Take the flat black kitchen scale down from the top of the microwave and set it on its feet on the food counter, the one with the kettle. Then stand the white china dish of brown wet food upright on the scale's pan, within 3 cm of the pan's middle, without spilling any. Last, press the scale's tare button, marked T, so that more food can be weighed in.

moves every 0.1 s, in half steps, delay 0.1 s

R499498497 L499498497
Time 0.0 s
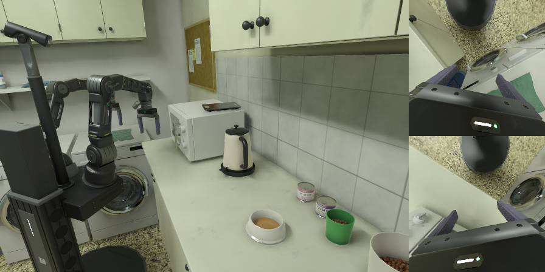C519 R411613597500600500409500541110e384530518 L332613664500600500409500541110e292539590

R499492497 L499492497
R499480497e499482502 L499480497e502482501
R499464497e499464502 L501464498e502464501
R499454497e499456502 L501454498e501458503
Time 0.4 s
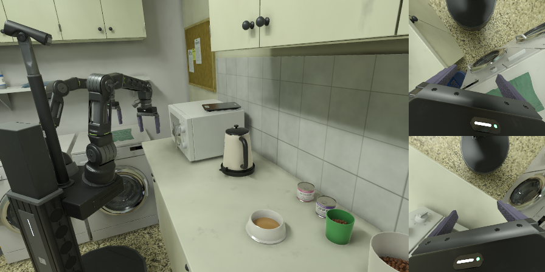C519 R411609597500600500409500541110e384528518 L332610664500600500409500541110e292537590

R499456497e499458502 L498456499e501460503
R499464497e497460503 L498464499e502460501
R499480497e497474503 L499480497e500474500
hold
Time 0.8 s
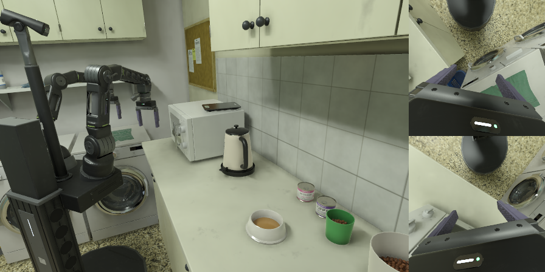C519 R411601597500600500409500541110e384519518 L332601664500600500409500541110e292528590

hold
hold
hold
R501496498
R504492499503504499500
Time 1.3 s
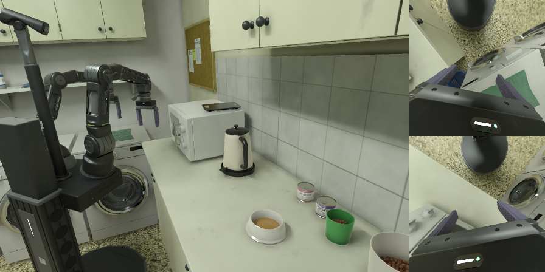C519 R411601597500600500409500541110e384518518 L332601664500600500409500541110e292527590

R506486500508510496500
R512478502512518495500
R518470503516524495500e496498474
R521466506519526493500e455492482
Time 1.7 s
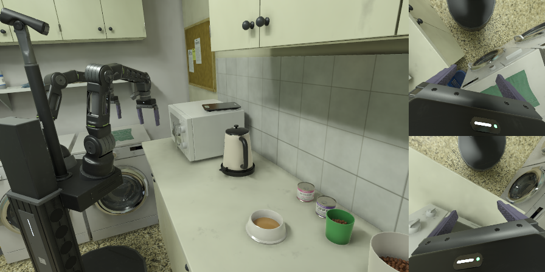C519 R413598598502600505412500548110e387518514 L332601664500600500409500541110e292527590

R520462508519528491500
R525462508518530491500
R527462508519530493500
R526462510519528493500
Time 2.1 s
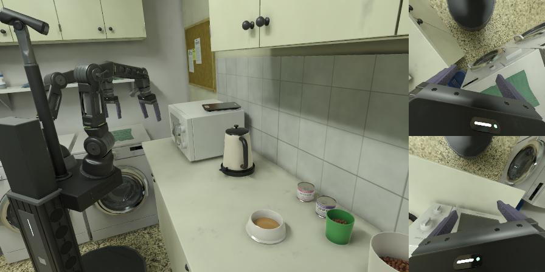C519 R418590600511598518425496566110e376517511 L332601664500600500409500541110e292527590

R528464511519528493500
R530464511519528493500
R530466511519528493500
R532466512521528494500
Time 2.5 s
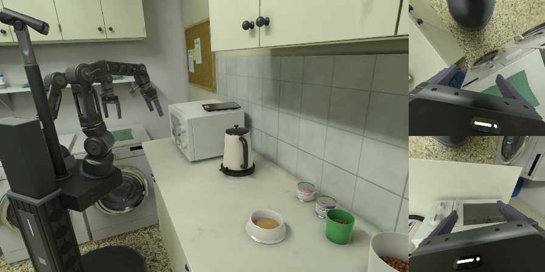C519 R424582603520594529441488580110e367517510 L332601664500600500409500541110e292527590

R533466514521528494500e478502504
R535466515519528493500e481502509
R537468516521530494470e479504514
R539468516521530494500
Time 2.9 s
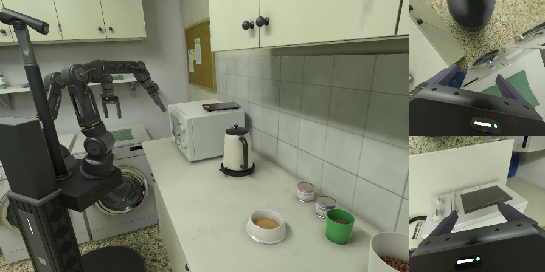C519 R432575606532588537459478588110e362517512 L332601664500600500409500541110e292527590

R540468514521528494500
R540470514521526494500
R541470515521528494500
R545472516521528494500
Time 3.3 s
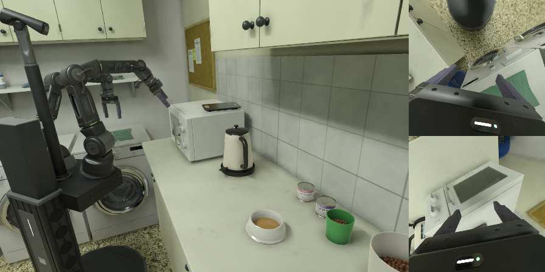C519 R441568610544580542478465591087e358518516 L332601664500600500409500541110e292527590

R547472517521528494500
R547474517523528494500
R547476517523526494500
R550478515522526496500
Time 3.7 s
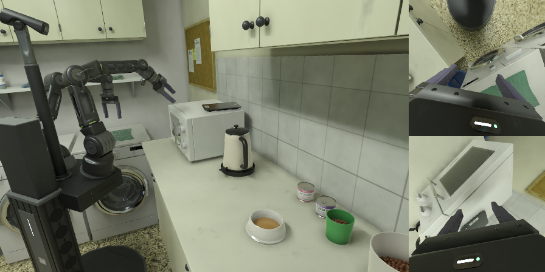C519 R452562614556571542496451587080e355520525 L332601664500600500409500541110e292527590

R552478514522528496500
R554480515523528494500
R556482515523526494500
R558484516523526494500
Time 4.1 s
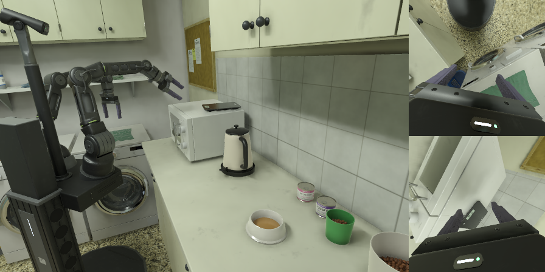C519 R464558618567562540512437577080e354523535 L332601664500600500409500541110e292527590

R560486514523526494500
R563490513525526495500
R565492514525526495500
R567492514523526494500
